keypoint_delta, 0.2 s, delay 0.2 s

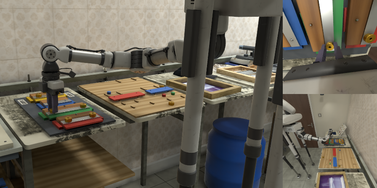R -341 429 1179, 0 100 -1, 68 -1 -73, 25. Base. Camera 478, 1 29 96, 100 -3 0

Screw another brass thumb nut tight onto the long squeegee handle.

R500500501472500485527500519
